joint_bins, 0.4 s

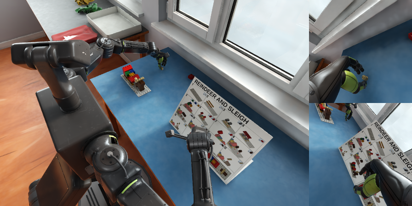R joints 81 82 -81 134 76 -56 21, 381 -243 145, 1 -1 -100, 82 57 0, 22, tips 15 21 124, 15 72 125, 6 43 74, -10 40 66, -21 39 60. L joints 86 39 -110 52 72 -44 53, 677 396 35, 0 -1 -100, -91 -41 0, 28, tips 15 -25 125, 24 -68 125, 6 -68 125, -10 -40 66, -22 -39 59. Torso joints 328. Base. Camera 32 -482 875, 36 55 -75, 82 -57 -2

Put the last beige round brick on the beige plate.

128 128 128 128 128 128 128 58 128 128 128 128 128 128 128 128 128 128 128 128 128 128 128 124 126 129 123 128 131 128 40 128 122 128 128 133 128 128 133 128 128 128 128 128 128 128 128 128 128 128
